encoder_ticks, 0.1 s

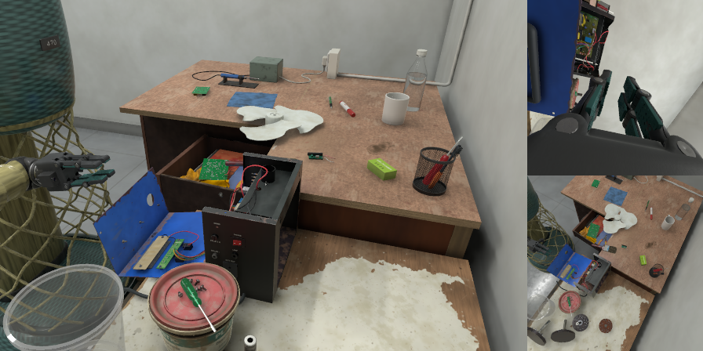R joints 54 48 47 140 -79 114 10, 405 -163 192, 98 3 20, -21 2 98, 24. Torso joints 634. Camera 971 -818 639, -23 83 -50, 96 27 2
2660,2597,2583,3639,1149,3341,2165,24,634

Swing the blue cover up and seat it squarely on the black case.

2552,2629,2662,3575,1110,3284,2212,24,634
